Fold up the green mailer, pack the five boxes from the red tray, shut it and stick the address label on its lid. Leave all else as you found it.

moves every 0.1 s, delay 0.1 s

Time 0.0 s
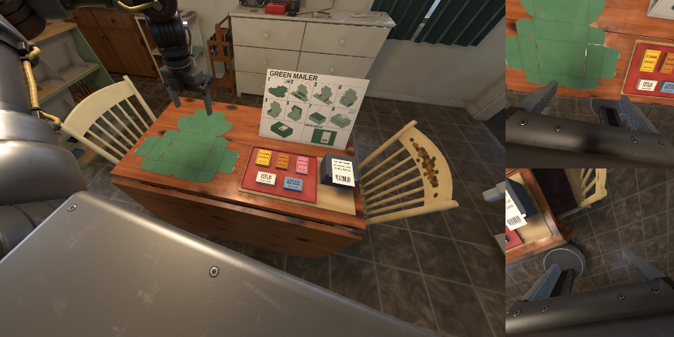C555 R634580282500600500594500465110e634489222 L451587371500600500594500466110e402512336 E520555

hold
B500500502
B500500506
B500500513
B500500520
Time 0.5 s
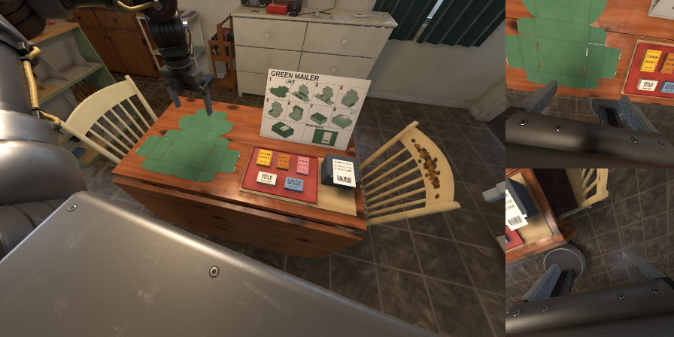C555 R634580282500600500594500466110e634489222 L451587371500600500594500466110e402512336 E520555

B500500526
R499499501 L498500500 B500500532
B500500538
B500500544
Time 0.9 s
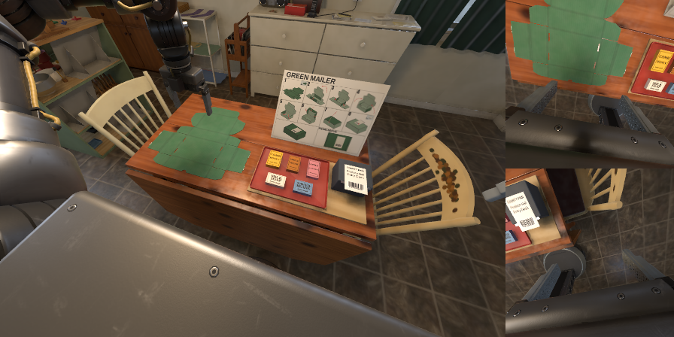C555 R634580282500600500594500466110e634489222 L450587371500600500594500466110e402512336 E520555

R499500500 B500500550
B500500555
B500500559
L499500499 B500500564
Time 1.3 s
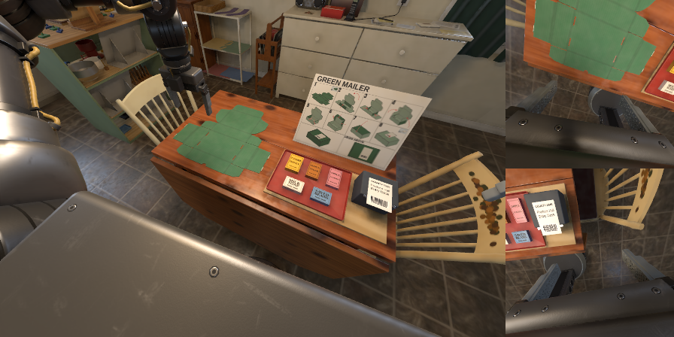C555 R634580282500600500594500466110e634489222 L450587371500600500594500466110e402512335 E520555

R500500501 B500500567
B500500571
L499500500 B500500575
B500500577
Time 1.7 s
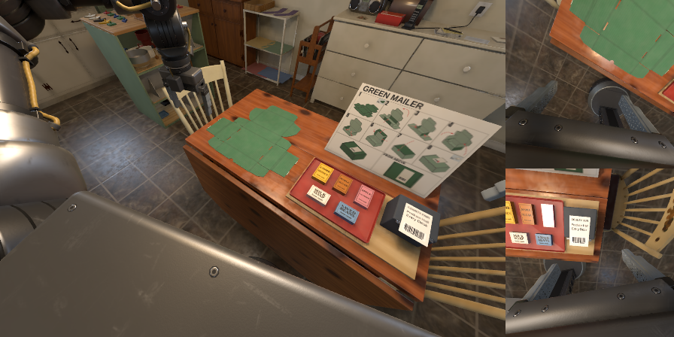C555 R634580282500600500594500466110e634489222 L450587371500600500594500466110e401512335 E520555

B500500579
B500500582
R499499500 B500500583
B500500585
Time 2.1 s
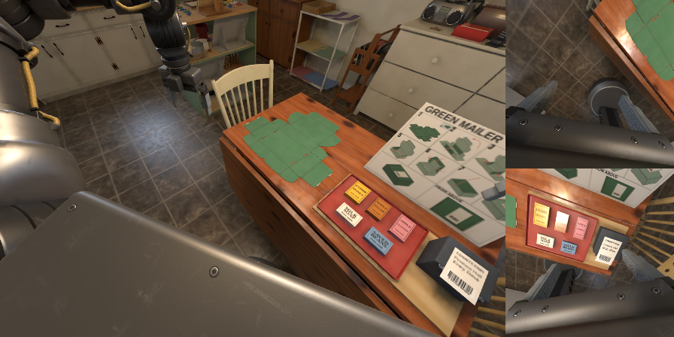C555 R634580282500600500594500465110e634489222 L450587371500600500594500466110e401512335 E520555

B500500584
B500500586
B500500584
B500500583
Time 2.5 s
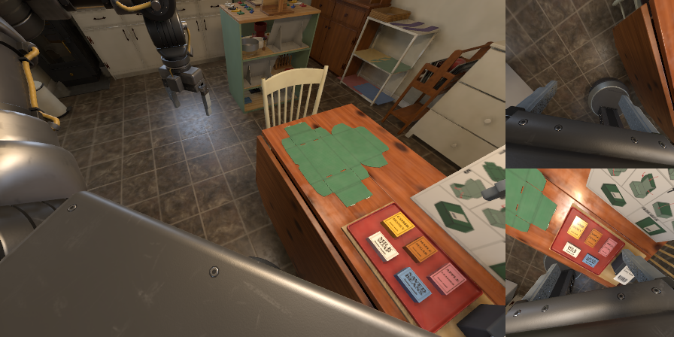C555 R634580282500600500594500465110e634489222 L450587371500600500594500466110e401512335 E520555

R500500499 B500500582
B500500579
B500500577
B500500575
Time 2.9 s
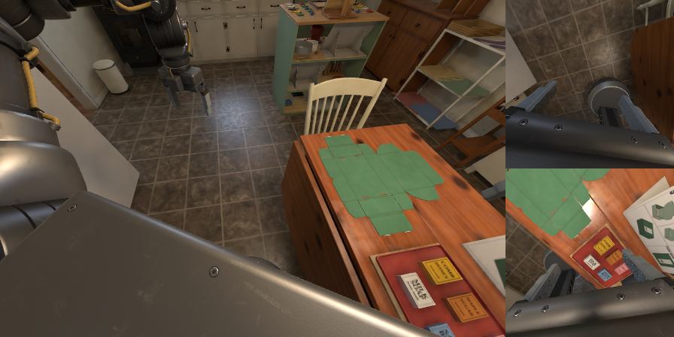C555 R634580282500600500594500466110e634489222 L450587371500600500594500466110e401512335 E520555

B500500571
B500500566
B500500562
B500500558
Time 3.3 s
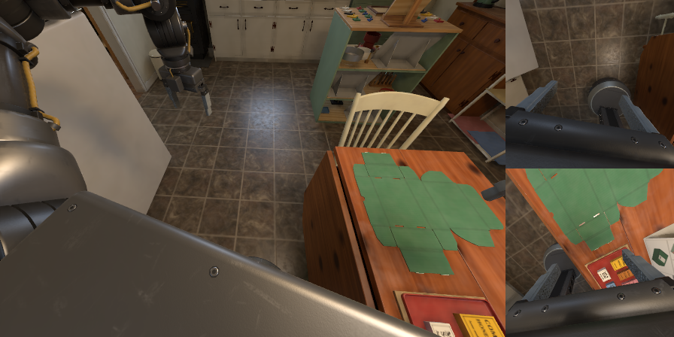C555 R634580282500600500594500465110e634489222 L450587371500600500594500466110e401512335 E520555

B500500552
R501500499 L501500500 B500500547
B500500542
B500500537
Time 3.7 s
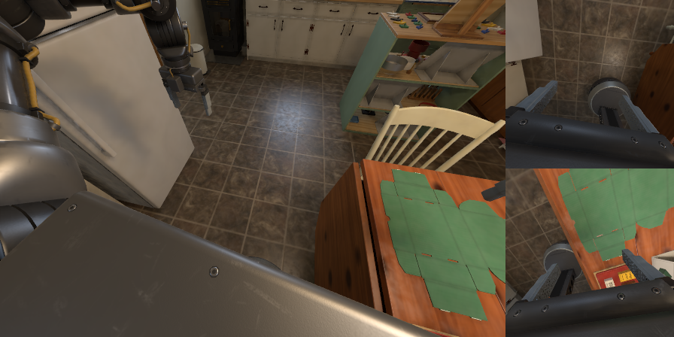C555 R634580282500600500594500466110e634489222 L450587371500600500594500466110e402512335 E520555

R500500499 B500500531
B500500525
L501499500 B500500518
R501500499 L502499500 B500500511
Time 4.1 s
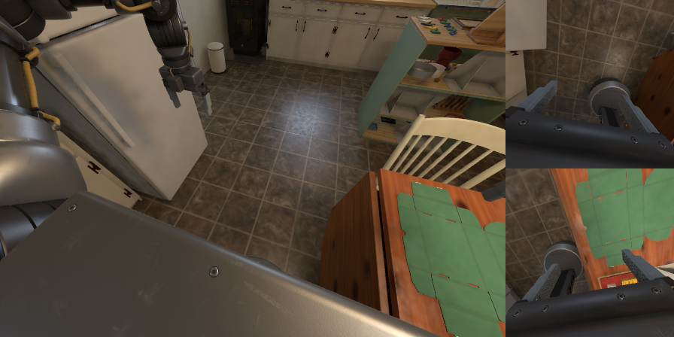C555 R634580282500600500594500465110e635489222 L450587371500600500594500466110e402512335 E520555

B500500505
B504500501
B511500500
B520500499
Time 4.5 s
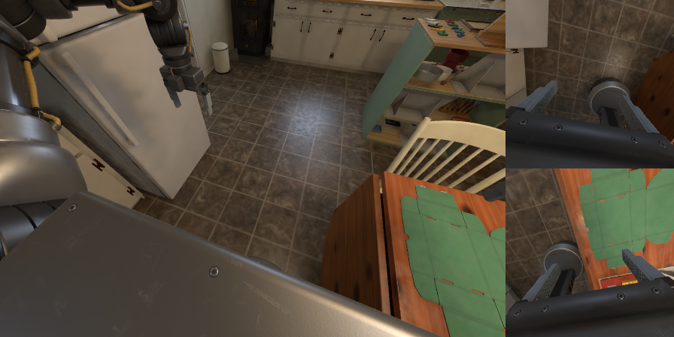C555 R634580282500600500594500465110e635489223 L451587371500600500594500466110e402512337 E520555

B530500499
B538500499
B546500500
B553500500
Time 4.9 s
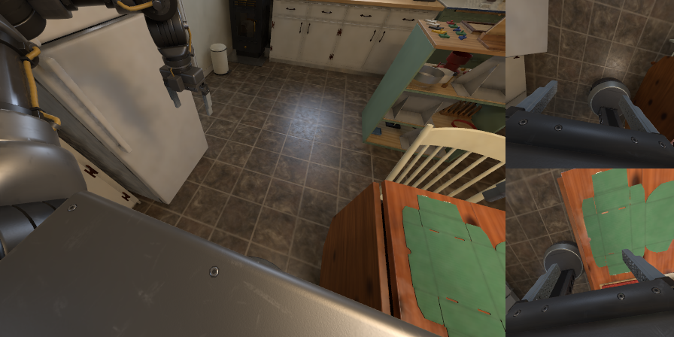C555 R634580282500600500594500465110e635489222 L451587371500600500594500466110e402512336 E520555

B559500499
B562500499
B566500500
B569500500
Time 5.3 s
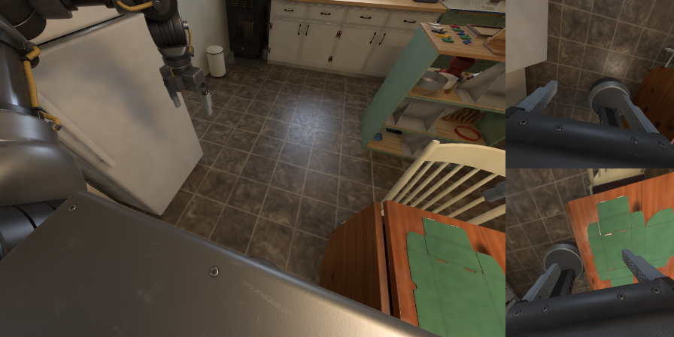C555 R634580282500600500594500465110e635489222 L451587371500600500594500466110e402512336 E520555

B568500499
B569500499
B566500500
R500500499 B563500500
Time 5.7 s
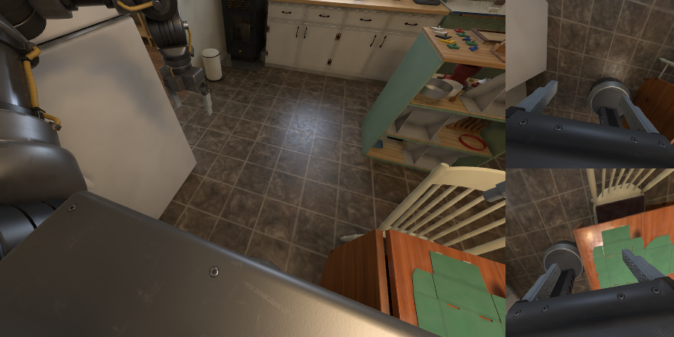C555 R634580282500600500594500466110e634489221 L451587371500600500594500466110e402512335 E520555

B559500499
B554500499
B547500500
B539500500
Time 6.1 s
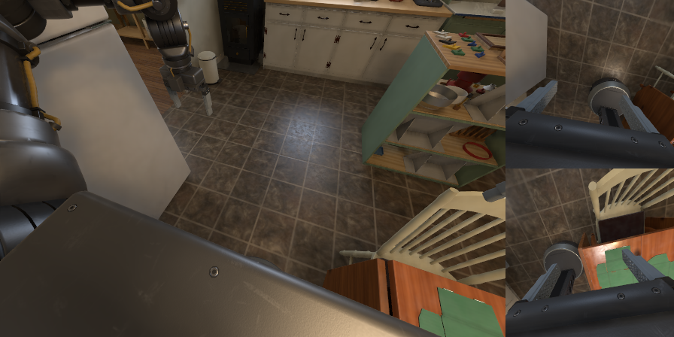C555 R634580281500600499594500466110e634489221 L451587371500600500594500466110e402512335 E520555

L499499498 B530500500
B521500500
B512500500
B504500499
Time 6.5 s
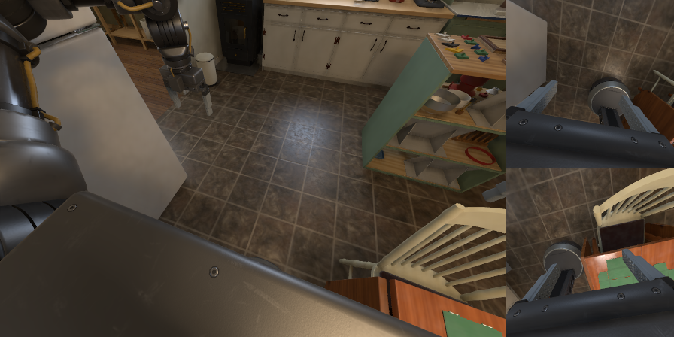C555 R634580281500600499594500466110e634489221 L451587371500600500594500466110e402512335 E520555

B500500495
B500500488
B500500481
B500500474
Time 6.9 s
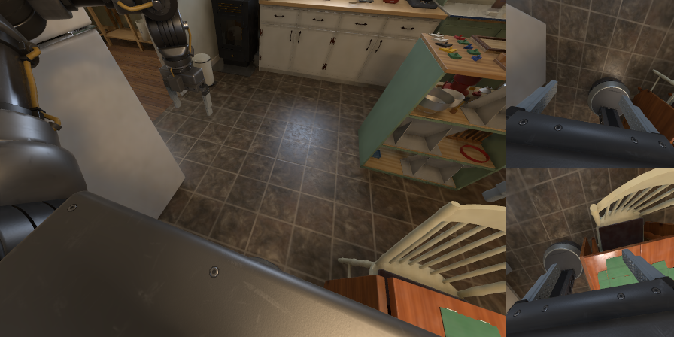C555 R634580282500600500594500465110e635489222 L451587371500600500594500466110e402512336 E520555

L502500501 B500500467
R501500498 B500500461
B500500455
B500500450
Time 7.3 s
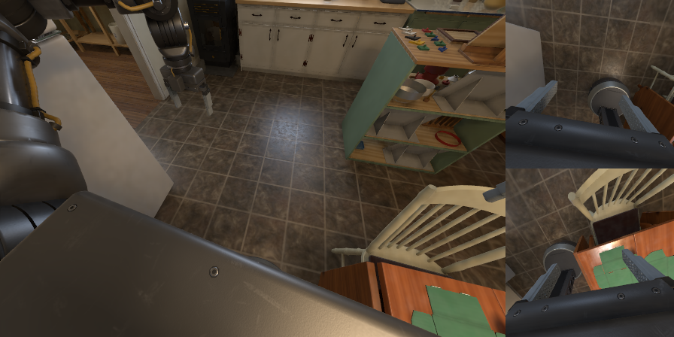C555 R634580281500600500594500465110e635489221 L451587371500600500594500466110e402512336 E520555

B500500444
L501500500 B500500438
R500500499 B500500435
B500500431
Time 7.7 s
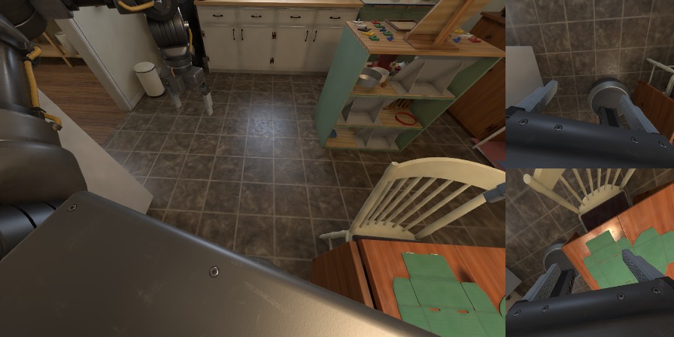C555 R634580281500600500594500466110e635489221 L451587371500600500594500466110e403512336 E520555

B500500427
B500500422
B500500420
R501500499 B500500418
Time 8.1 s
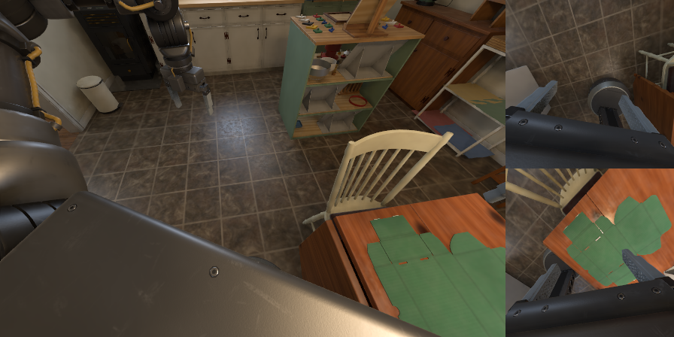C555 R634580281500600500594500465110e635489221 L451587371500600500594500466110e403512336 E520555

B500500418
B500500416
B500500416
L500500500 B500500416
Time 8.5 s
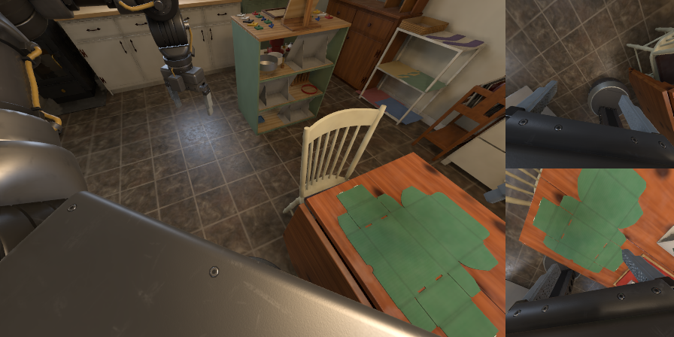C555 R634580281500600500594500466110e635490221 L451587371500600500594500466110e402512336 E520555

B500500417
B500500417
B500500420
B500500422
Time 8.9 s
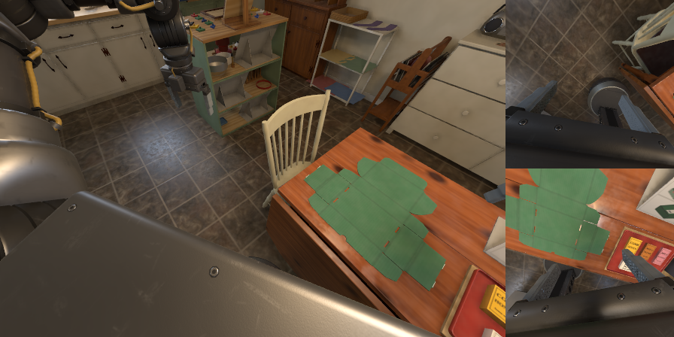C555 R634580281500600500594500465110e635490221 L451587371500600500594500466110e403512336 E520555

B500500426
R499499500 B500500429
B500500433
B500500438
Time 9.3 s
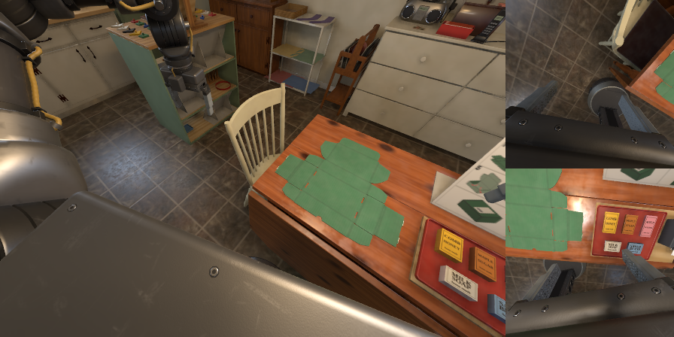C555 R634580281500600500594500466110e635489221 L451587371500600500594500466110e403512336 E520555

B500500443
R499500500 L499500499 B500500448
B500500454
B500500460
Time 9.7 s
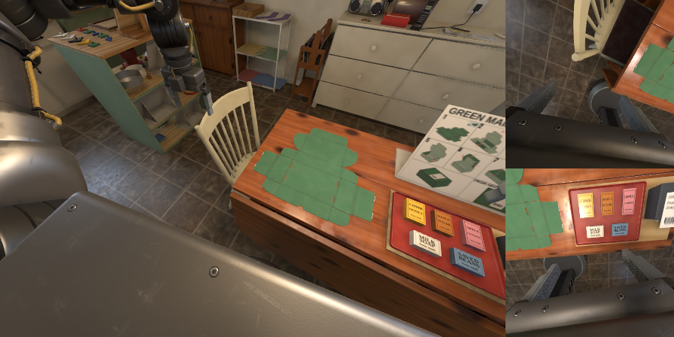C555 R634580281500600500594500465110e635490221 L451587371500600500594500466110e402512336 E520555

R499499501 L499500500 B500500466
B500500473
L499500500 B500500481
L498500500 B500500487
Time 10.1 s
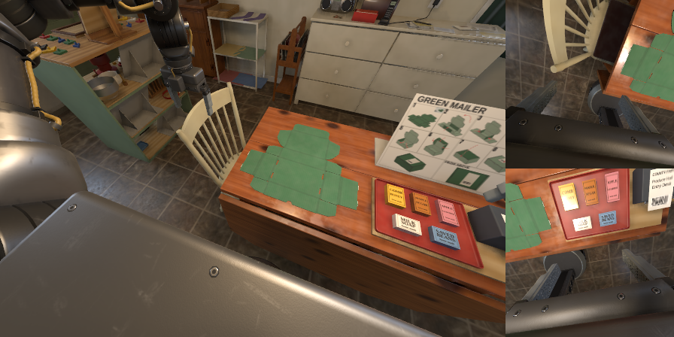C555 R634580281500600500594500466110e634489221 L451587371500600500594500466110e402512336 E520555

R499500501 B500500494
hold
L499500500
hold
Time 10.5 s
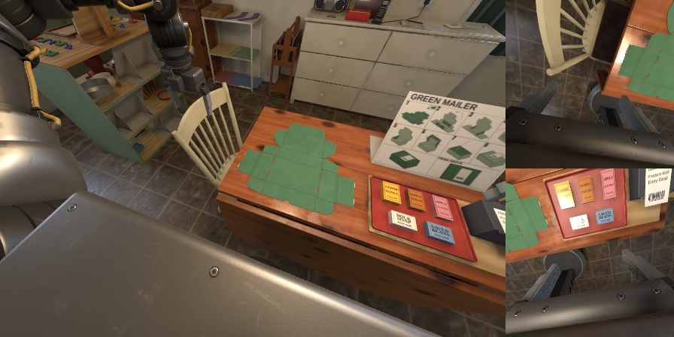C555 R634580282500600500594500466110e635489221 L451587371500600500594500466110e402512336 E520555

hold
hold
R500501500 L500501500
R500506500e500507500 L500507500e500507500
R500515500e500515500 L500515500e500515500
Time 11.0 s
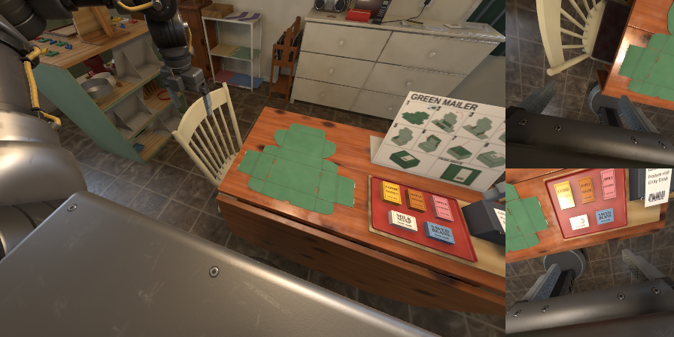C555 R634580282500600500594500466110e635490222 L451587371500600500594500466110e402512336 E520555

R500521500e500521500 L500521500e500521500
R500523500e500522500 L500522500e500522500
R500519500e499520499 L500519500e500520499
R500511500e499513499 L500511500e500513499
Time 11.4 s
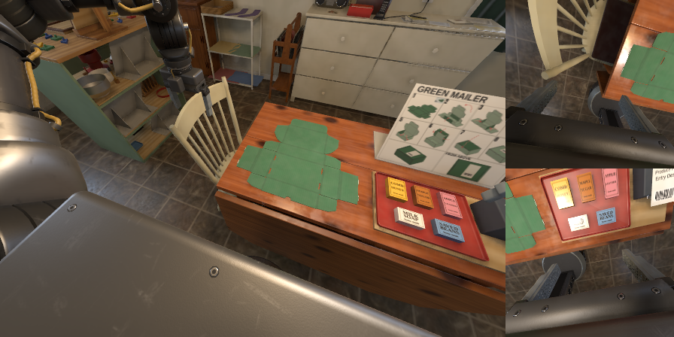C555 R634580282500600500594500465110e634489222 L451587371500600500594500466110e402512336 E520555

hold
hold
hold
hold
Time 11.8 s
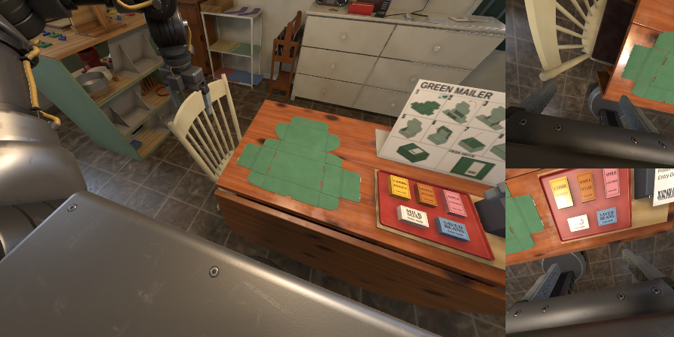C555 R634580282500600500594500466110e634489222 L451587371500600500594500466110e402512336 E520555

R500501500 L500501500
hold
R501500498500501500500
R504498497501502500500
R508497495502503500500
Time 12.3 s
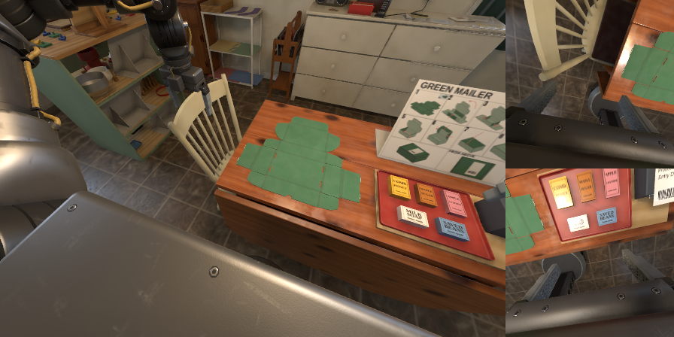C555 R634580281500600500594500465110e635490220 L451587371500600500594500466110e402512336 E520555

R511497492503504500500e503502484
R514497490504506500500e503502480
R516497488505507501500e504504476
R518498486505508501500e505507473
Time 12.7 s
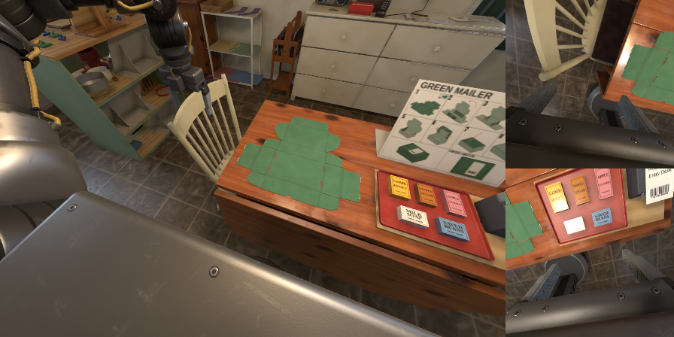C555 R639578278500600505591502458110e636491212 L451587371500600500594500466110e402512336 E520555

R519499485506508501500e506510470
R519501484506509502500e507513468
R519503483507510503500e507516467
R518507482507510503500e507520466
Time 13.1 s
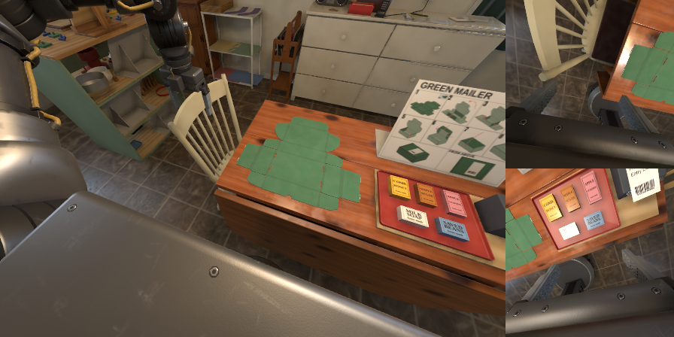C555 R647578271498599514585509448110e639496199 L451587371500600500594500466110e402512336 E520555

R516510483507510504500e508524466
R513513485508509505500e508528468
R511516489508509505500e508531470
R507520492508508506500
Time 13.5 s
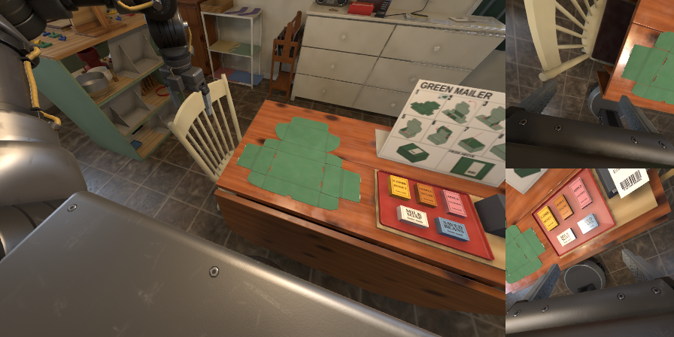C555 R654583265494596526576521438110e642508185 L451587371500600500594500466110e402512336 E520555

R503523497508507507500
R499525502508505508500e510540484
R495526508507504508500e512545490
R490526514507502508500e512545497
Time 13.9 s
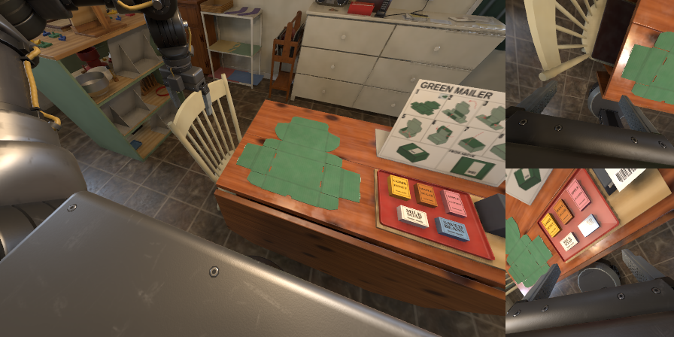C555 R654593264487592538566537435110e647526178 L451587371500600500594500466110e402512336 E520555

R486525520507500508500e511543503
R482524526507499508500e511542509
R479520531506497506500e511538518
R477516534505496505500e512533524
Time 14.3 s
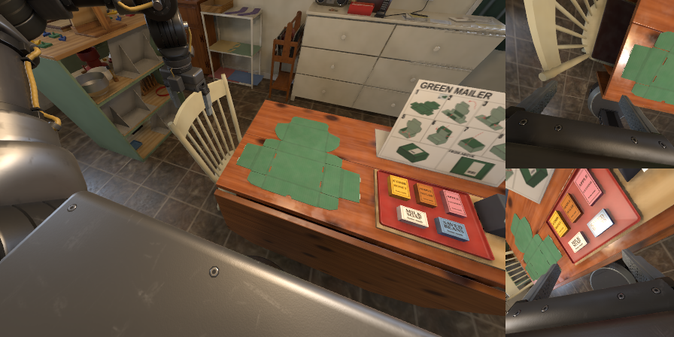C555 R648603273476585547561550439110e652543182 L451587371500600500594500466110e402512336 E520555

R474514535504495504500
R473509537504493503500e509524530
R471506538504492502500e508519534
R472501537504492500500e507511535
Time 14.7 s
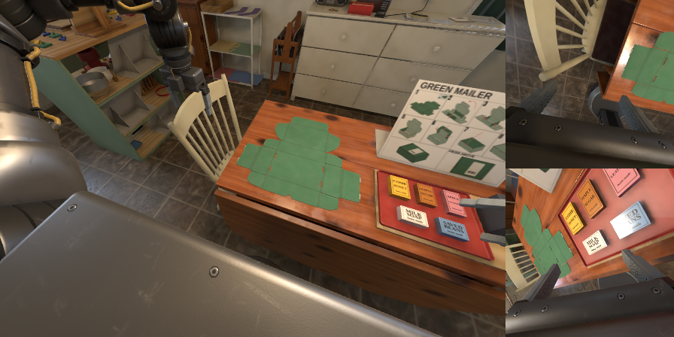C555 R637609289468581549563557448110e655554195 L451588371500600500594500466110e402512336 E520555

R472499535503492499500e506506537
R474496533503492497500e505500537
R475494531502492496500e503497538
R477492528502492495500e502492536
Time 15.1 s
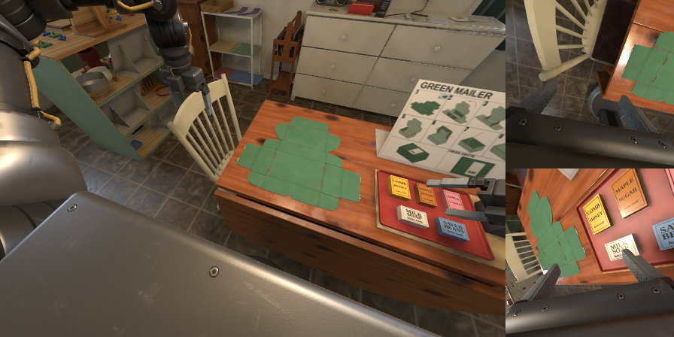C555 R626608303464580549571557459110e657555210 L451587371500600500594500466110e402512336 E520555

R480492525502493495500e500489531
R484491522502493494500e499486528
R486491519501494494500e497487527
R488491517501495493500e498485524
